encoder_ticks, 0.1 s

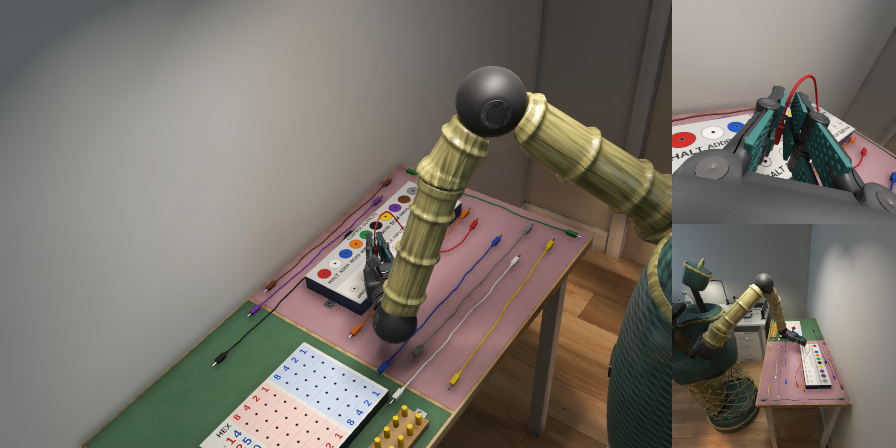R joints 132 -12 23 114 -100 -95 -19, 724 -159 131, 53 -85 -2, -85 -53 0, 10. Torso joints 520. Base. Camera 189 974 1270, 37 -67 -65, -90 -42 -9
3548,1915,2308,3347,908,963,1834,10,520,0,0,2048

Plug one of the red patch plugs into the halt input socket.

3531,1921,2292,3342,892,968,1843,0,520,0,0,2048
